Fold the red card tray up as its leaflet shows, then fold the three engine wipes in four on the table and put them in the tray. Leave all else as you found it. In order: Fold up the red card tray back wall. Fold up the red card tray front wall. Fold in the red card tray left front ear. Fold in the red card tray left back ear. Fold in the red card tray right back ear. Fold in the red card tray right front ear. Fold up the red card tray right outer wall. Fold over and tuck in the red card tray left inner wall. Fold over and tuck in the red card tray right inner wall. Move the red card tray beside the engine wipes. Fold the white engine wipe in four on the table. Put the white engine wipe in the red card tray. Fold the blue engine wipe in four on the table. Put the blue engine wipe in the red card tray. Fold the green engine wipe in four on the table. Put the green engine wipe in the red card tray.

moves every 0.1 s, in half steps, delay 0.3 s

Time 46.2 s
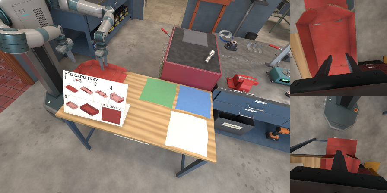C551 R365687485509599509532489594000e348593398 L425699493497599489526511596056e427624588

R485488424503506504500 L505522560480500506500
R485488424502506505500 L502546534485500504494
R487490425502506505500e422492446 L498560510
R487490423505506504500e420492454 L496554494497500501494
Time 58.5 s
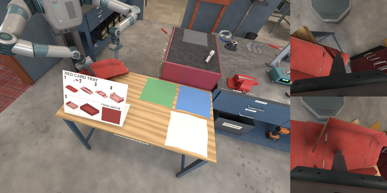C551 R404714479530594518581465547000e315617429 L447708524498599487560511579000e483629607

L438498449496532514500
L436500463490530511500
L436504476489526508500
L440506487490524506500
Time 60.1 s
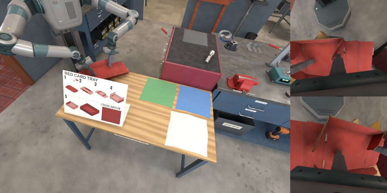C551 R404714479530594518581465547000e315617429 L436707508484598490577519561000e481630593

L545496550501490487500
L542484515507516490500
L540474486511532492500
L540470472514540493500
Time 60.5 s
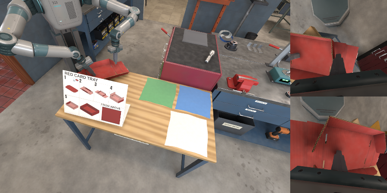C551 R404714479530594518581465547000e315617429 L446707519495599488565512575000e483627605

L544470463514538493500
L550470450511536494500
L551476433509526495500
L553482416
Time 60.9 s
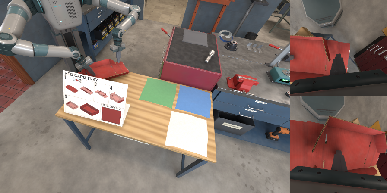C551 R404714479530594518581465547000e315617429 L454703517498600495578505563000e483623599

L553488406
L552490403e474490410
L551492400
L551492400
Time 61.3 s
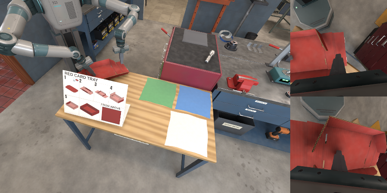C551 R404714479530594518581465547000e315617429 L463700505499600500586500551000e481621586

L551492400
L548496408
L531514435
L511536468
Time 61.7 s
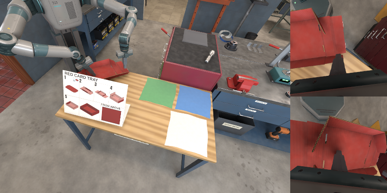C551 R404714479530594518581465547000e315617429 L472698488499600501586500551000e475619570

L498552490
L492558498
L491558500e488528492
L490556502
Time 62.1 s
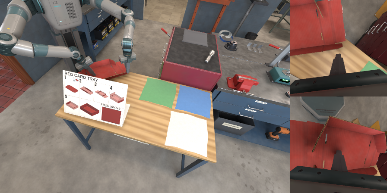C551 R404714479530594518581465547000e315617429 L476702478499600501586500551000e470622562

L493538501
hold
hold
hold
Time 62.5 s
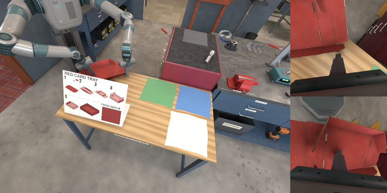C551 R404714479530594518581465547000e315617429 L475712478500600500586500551000e468627561

hold
hold
hold
L501500503
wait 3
L497492525500502500500
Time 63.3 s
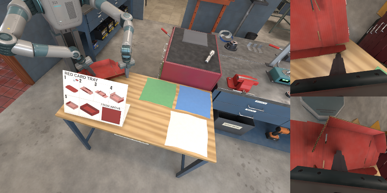C551 R404714479530594518581465547000e315617429 L475713478500600500586500551000e468627561

L493484548
L486478567
L476474570
L457472568498500504500
L441472560496500509500
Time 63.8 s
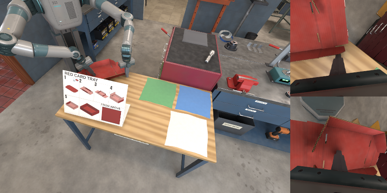C551 R404714479530594518581465547000e315617429 L474712482500600500586500550000e472626567

L419472546494500513500e522494552
L405476528492502516500
L396484504491502518500
L399492485491500518500
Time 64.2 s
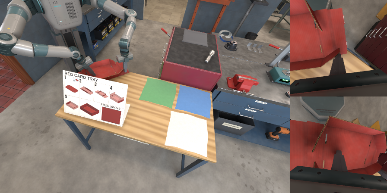C551 R404714479530594518581465547000e315617429 L467707493498600498586503550000e478625579

L412498472491500518500
L427502463492500516500
L446506459492500516500
L460508459494500513500
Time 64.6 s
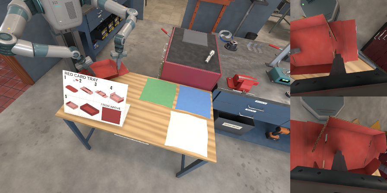C551 R404714479530594518581465547000e315617429 L450705494489599493586513550000e478627580

L470510460494500508500e484512468
L478508463
L487506476
L495502491
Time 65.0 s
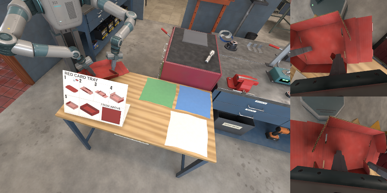C551 R404714479530594518581465547000e315617429 L441706487480597489584523549000e475631576

L509494518501500498500
L522488539502500496500
L537484553504500491500
L551486555508500488500
